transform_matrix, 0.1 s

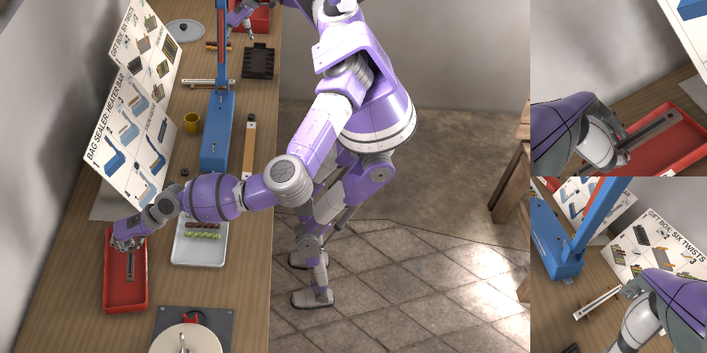R 318 -452 918, 0 0 -100, 91 42 0, 96, tips 15 -12 123, 21 106 124, 4 106 125, -13 107 122. L 594 416 860, 12 2 -99, -99 -12 -12, 13, tips 15 -30 124, 24 -58 125, 6 -58 125, -10 -43 56. Base. Camera 305 1246 2032, -5 -68 -74, -100 3 4
right matrix: -0.420 0.907 -0.002 0.318 0.907 0.420 0.000 -0.452 0.001 -0.002 -1.000 0.918; gripper: 0.096; thumb: 0.015 -0.012 0.123; index: 0.021 0.106 0.124; middle: 0.004 0.106 0.125; ring: -0.013 0.107 0.122
left matrix: 0.124 -0.985 0.117 0.594 -0.992 -0.123 0.015 0.416 -0.001 -0.118 -0.993 0.860; gripper: 0.013; thumb: 0.015 -0.030 0.124; index: 0.024 -0.058 0.125; middle: 0.006 -0.058 0.125; ring: -0.010 -0.043 0.056
base: 0.000 0.000 0.000

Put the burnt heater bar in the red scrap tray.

right matrix: -0.420 0.907 -0.002 0.318 0.907 0.420 0.000 -0.452 0.001 -0.001 -1.000 0.918
left matrix: 0.137 -0.981 0.138 0.610 -0.991 -0.135 0.024 0.423 -0.005 -0.140 -0.990 0.856; gripper: 0.000; thumb: 0.018 -0.048 0.118; index: 0.022 -0.049 0.122; middle: 0.006 -0.051 0.122
